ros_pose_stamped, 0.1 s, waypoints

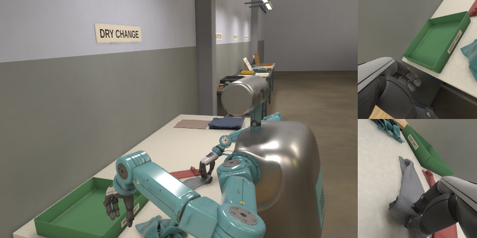R 441 -293 829, 11 16 -98, 57 80 19, 3, tips 16 33 126, 22 50 126, 9 51 126. L 348 450 1060, -1 0 -100, -98 21 1, 50, tips 15 -15 125, 21 -79 125, 4 -79 125. Base. Camera -170 957 1539, 50 -82 -26, -86 -51 -5
right_pose: {position: {x: 0.4411, y: -0.2925, z: 0.8289}, orientation: {x: 0.304, y: 0.948, z: 0.092, w: 0.030}}
right_gripper: {position: 0.0029}
right_thumb: {thumb_x: 0.0158, thumb_y: 0.0327, thumb_z: 0.1255}
right_index: {index_x: 0.0217, index_y: 0.0504, index_z: 0.1257}
right_middle: {middle_x: 0.0086, middle_y: 0.0508, middle_z: 0.1263}
left_pose: {position: {x: 0.3480, y: 0.4502, z: 1.0600}, orientation: {x: 0.629, y: -0.777, z: -0.002, w: 0.004}}
left_gripper: {position: 0.0498}
left_thumb: {thumb_x: 0.0147, thumb_y: -0.0145, thumb_z: 0.1247}
left_index: {index_x: 0.0209, index_y: -0.0792, index_z: 0.1252}
left_middle: {middle_x: 0.0042, middle_y: -0.0794, middle_z: 0.1253}
base: {forward: 0.0000, left: 0.0000, turn_left: 0.000}

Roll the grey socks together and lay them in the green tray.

right_pose: {position: {x: 0.4432, y: -0.2891, z: 0.8346}, orientation: {x: 0.293, y: 0.955, z: 0.034, w: 0.008}}
right_gripper: {position: 0.0000}
right_thumb: {thumb_x: 0.0187, thumb_y: 0.0668, thumb_z: 0.1105}
right_index: {index_x: 0.0192, index_y: 0.0308, index_z: 0.1162}
right_middle: {middle_x: 0.0047, middle_y: 0.0392, middle_z: 0.1198}
left_pose: {position: {x: 0.3470, y: 0.4503, z: 1.0596}, orientation: {x: 0.630, y: -0.777, z: -0.002, w: 0.004}}
left_gripper: {position: 0.0494}
left_thumb: {thumb_x: 0.0146, thumb_y: -0.0135, thumb_z: 0.1237}
left_index: {index_x: 0.0210, index_y: -0.0794, index_z: 0.1252}
left_middle: {middle_x: 0.0041, middle_y: -0.0791, middle_z: 0.1256}
base: {forward: 0.0003, left: 0.0004, turn_left: 0.000}
